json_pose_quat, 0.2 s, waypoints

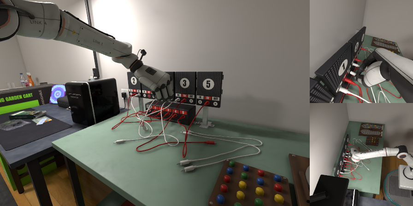R 806 -33 912, 42 0 -91, -1 -100 0, 0, tips 29 51 177, 29 67 175, 9 62 104, -14 58 93, -30 56 83. Base. Camera 224 -402 1097, 77 58 -28, 59 -81 -6
{"arm": {"position": [0.806, -0.033, 0.912], "rotation": [0.001, -0.976, 0.005, -0.217], "gripper": 0.000, "thumb": [0.029, 0.051, 0.177], "index": [0.029, 0.067, 0.175], "middle": [0.009, 0.062, 0.104], "ring": [-0.014, 0.058, 0.093], "little": [-0.030, 0.056, 0.083]}, "base": [0.000, 0.000, 0.000]}

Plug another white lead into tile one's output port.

{"arm": {"position": [0.806, -0.031, 0.910], "rotation": [0.005, -0.977, -0.001, -0.212], "thumb": [0.029, 0.053, 0.176], "index": [0.029, 0.062, 0.173], "little": [-0.031, 0.056, 0.083]}}
